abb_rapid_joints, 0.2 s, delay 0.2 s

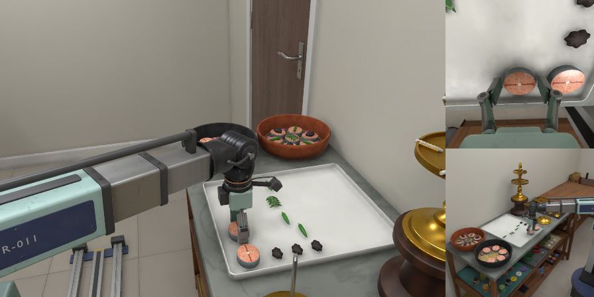R joints 60 84 90 89 0 -84 30, 362 -553 24, 0 0 -100, -100 1 0, 68. Torso joints 613. Base. Camera -326 -384 647, 86 -17 -48, -21 -98 -3
MoveAbsJ [60.5,83.7,89.7,89.2,-0.2,-83.6,29.9], vmax, fine, tool0;
g_MoveTo 68.5;
Set_torso [612.5];
Set_base [0.0,0.0,0.0];

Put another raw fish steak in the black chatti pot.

g_MoveTo 54.5;
Set_base [-0.1,0.0,0.0];
